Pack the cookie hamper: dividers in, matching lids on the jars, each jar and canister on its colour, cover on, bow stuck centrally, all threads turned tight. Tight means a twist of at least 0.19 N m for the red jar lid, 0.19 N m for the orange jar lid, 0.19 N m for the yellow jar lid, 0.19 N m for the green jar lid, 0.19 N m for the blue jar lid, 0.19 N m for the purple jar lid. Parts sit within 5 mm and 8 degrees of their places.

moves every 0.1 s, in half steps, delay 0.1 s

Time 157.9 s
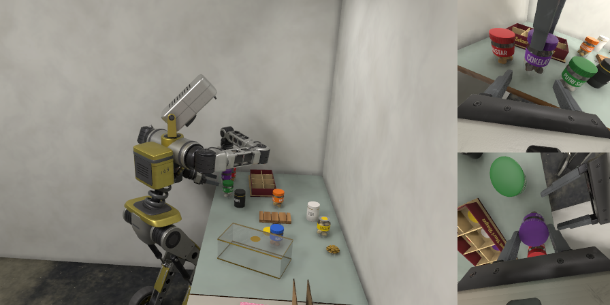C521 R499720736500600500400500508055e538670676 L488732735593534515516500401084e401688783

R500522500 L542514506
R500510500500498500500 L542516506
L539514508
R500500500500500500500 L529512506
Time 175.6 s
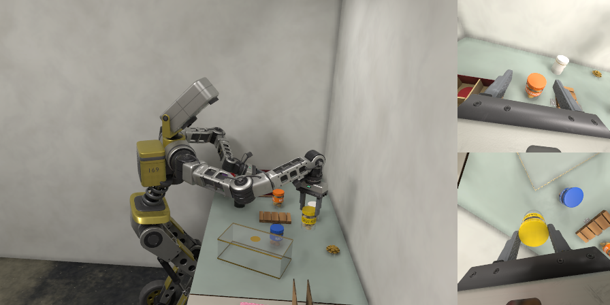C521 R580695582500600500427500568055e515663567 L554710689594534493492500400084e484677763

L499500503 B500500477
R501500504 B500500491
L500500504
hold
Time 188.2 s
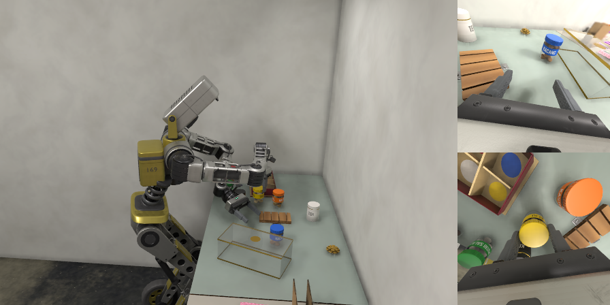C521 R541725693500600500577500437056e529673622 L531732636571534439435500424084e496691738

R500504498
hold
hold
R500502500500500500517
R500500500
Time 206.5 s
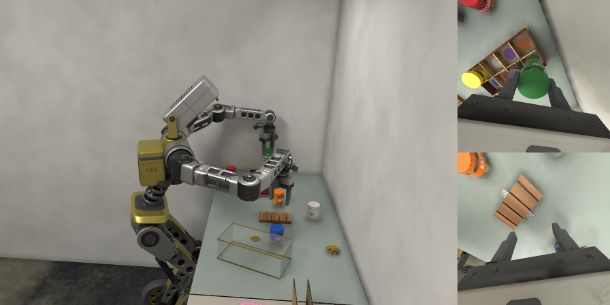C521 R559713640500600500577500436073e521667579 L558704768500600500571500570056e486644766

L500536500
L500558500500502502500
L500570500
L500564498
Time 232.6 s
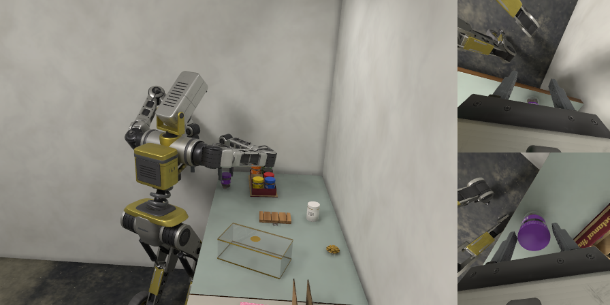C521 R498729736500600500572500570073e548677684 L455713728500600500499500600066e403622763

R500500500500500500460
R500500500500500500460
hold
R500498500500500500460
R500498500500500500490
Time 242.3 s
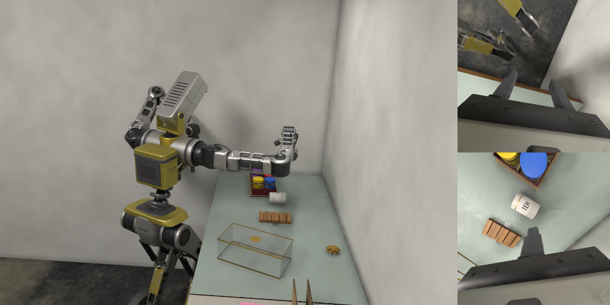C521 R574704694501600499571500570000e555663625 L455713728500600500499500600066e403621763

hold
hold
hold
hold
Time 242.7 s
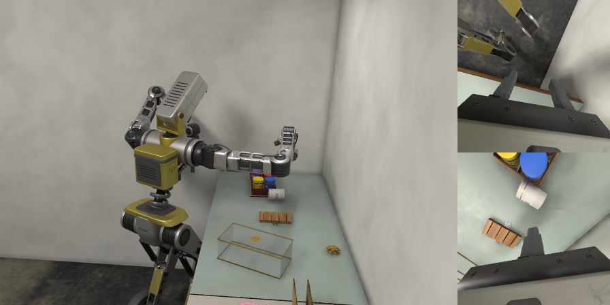C521 R574704694501600499571500570000e555663625 L455713728500600500499500600066e403621763

hold
R497502505500510500500
R490508513500524500500
R479524525500546500500
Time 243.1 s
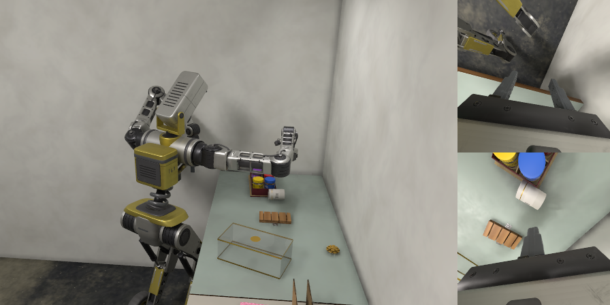C521 R573704694500600499575500566000e556663626 L455713728500600500499500600066e403621763

R473540536501566502540
R470554539503574500540
R471560537502572499540
R479550528500556500540
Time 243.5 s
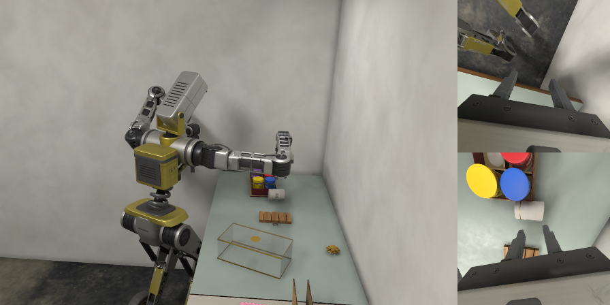C521 R567714702500600500597500524046e557665630 L455713728500600500499500600066e403621763

R486532517501534502540
R494514508501516502528
hold
hold
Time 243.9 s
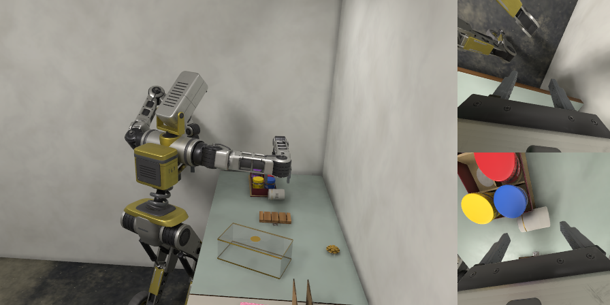C521 R565720705499600500600501501102e557667633 L455713728500600500499500600066e403621763

hold
R500512500502500499500
R500530500
R500554500
R500570500
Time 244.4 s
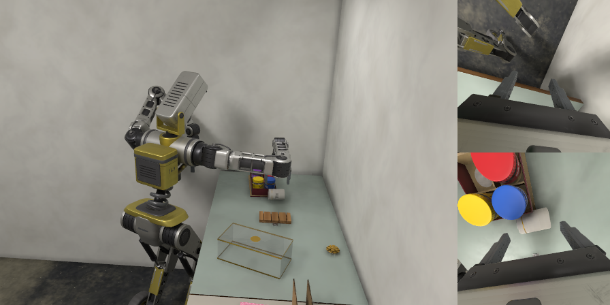C521 R564723705500600500600500501102e557668633 L455713728500600500499500600066e403621763

R500570500
R500558500
R500538500
R500518500
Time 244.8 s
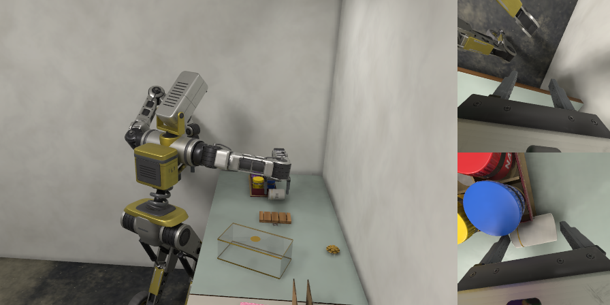C521 R565737705500600500600500501102e557671634 L455713728500600500499500600066e403621763

R500506500e501492502
Re501492502
hold
hold
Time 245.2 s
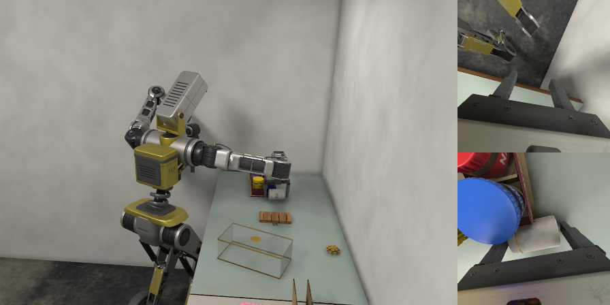C521 R565740705500600500600500501102e557671634 L455713728500600500499500600066e403621763

hold
R500500500500500500460
R500500500500500500460
R500500500500500500460
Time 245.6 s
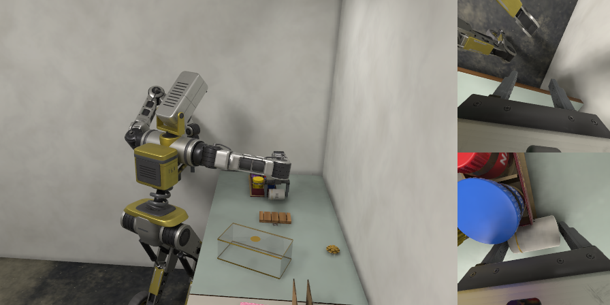C521 R565740705500600500600500501082e557671634 L455713728500600500499500600066e403622763

R500500500500500500490
R500498497500500500490
R499494496500500500490
R497488487
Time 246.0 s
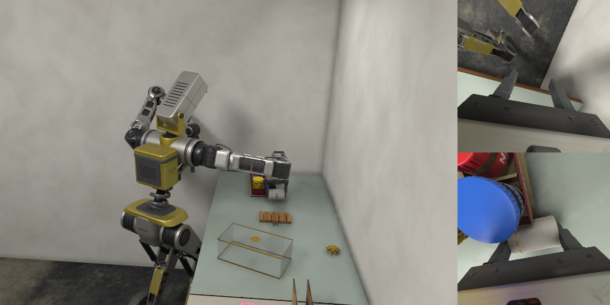C521 R565739705500600500600500501080e557671634 L455713728500600500499500600066e403622763

R494484474
R491486461
R487492451
R486500449
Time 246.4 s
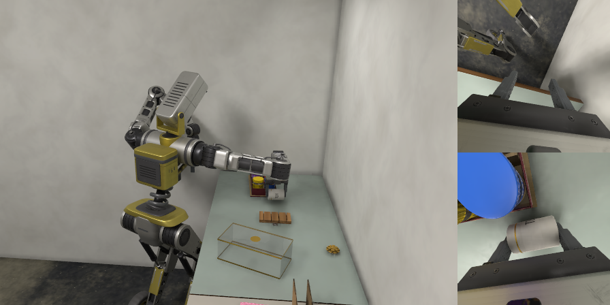C521 R563737698500600501600500501080e556669628 L455713728500600500499500600066e403622763

R488504455
R493506467
R496512483
R498514494
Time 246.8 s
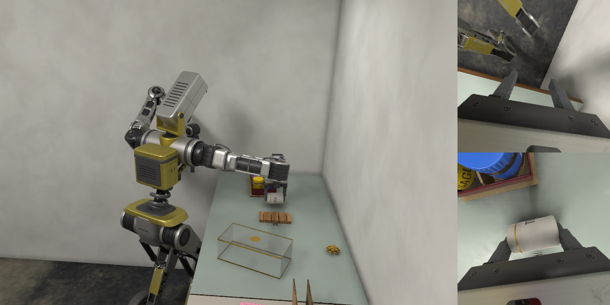C521 R561738689500600500600500501080e553666619 L455713728500600500499500600066e403622763

R502510499
R502504499
R500502500
hold
hold
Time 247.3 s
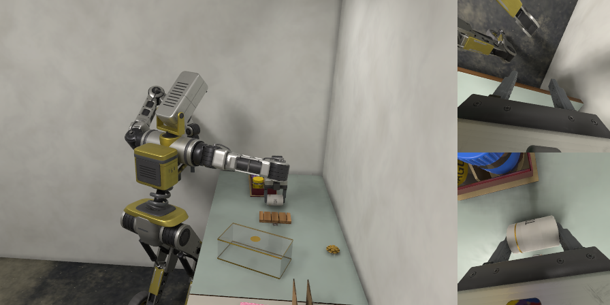C521 R561740689500600500600500501080e553666619 L455713728500600500499500600066e403622763

R500500500500500500518
hold
hold
hold
R500496500
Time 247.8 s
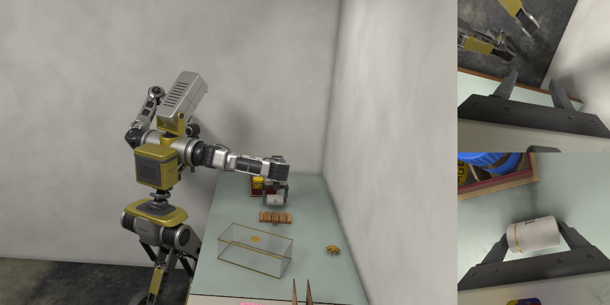C521 R561740689500600500600500501098e553666619 L455713728500600500499500600066e403622763

R500486500
R498464501502506499500
R496438501504516499500
R488428502512534498500
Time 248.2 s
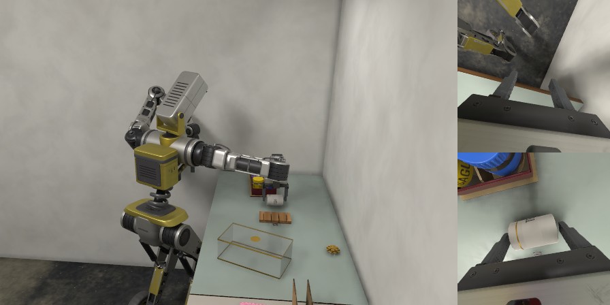C521 R561737689500600500600500500098e553666618 L455713728500600500499500600066e403622763

R483434504520558496500
R478452505525578492500
R478476505527588488500
R478492505526592484486
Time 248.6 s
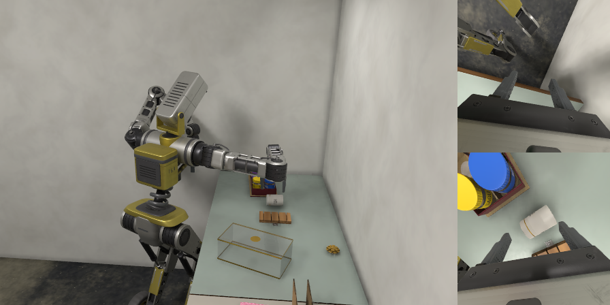C521 R557722690507599512591499459098e549662611 L455713728500600500499500600066e403622763

R480498501523590481500
R482498500519588476500
R482498497515586474500
R483498496511578475500
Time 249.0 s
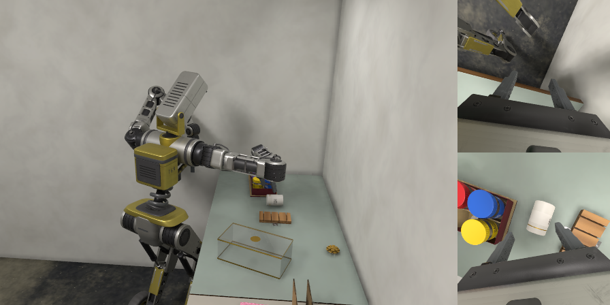C521 R553721690533593516546499411084e549662611 L455713728500600500499500600066e403622763

R488498495506558482500
R492498496504536489500e518510543
R496500498502516496500
hold
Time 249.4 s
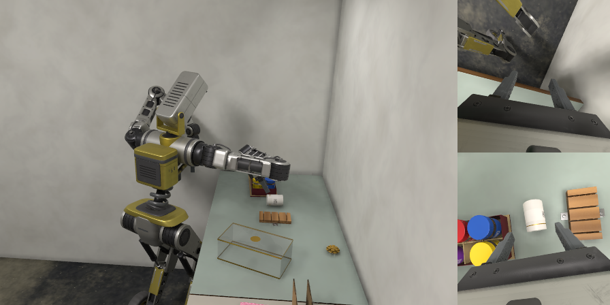C521 R550720689550587502503500400084e555667624 L455713728500600500499500600066e403621763

hold
R500500500
R502502499
R507510499
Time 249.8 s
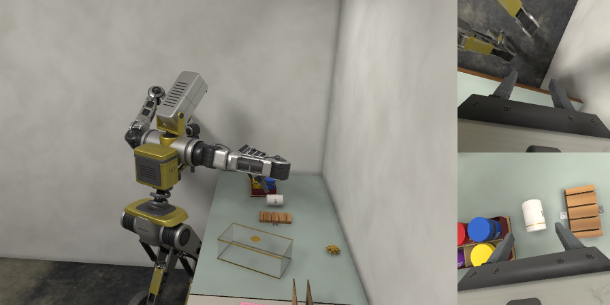C521 R550720689550587501501500400084e555667624 L455713728500600500499500600066e404621763

R513522500
R522538498
R529550497
R530550498
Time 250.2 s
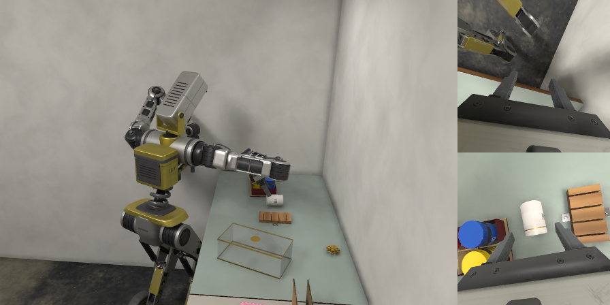C521 R553727689550587501501500400084e555667623 L455713728500600500499500600066e404621763

R527546501
R521540500
R516532500
R511520501
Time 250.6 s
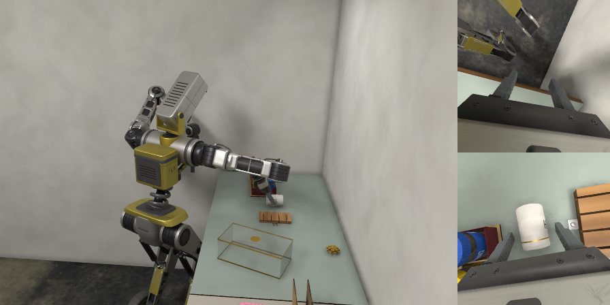C521 R559736689550587501501500400084e554669622 L455713728500600500499500600066e403621763

R508512501
hold
hold
hold
R500500500499500498460
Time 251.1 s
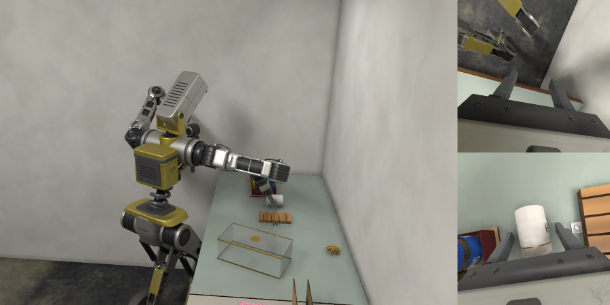C521 R560739689550587501501501400084e554669622 L455713728500600500499500600066e403621763

R500500500499500498460
R500500500498500501460
R500500500500500500460
R500498500500500500490
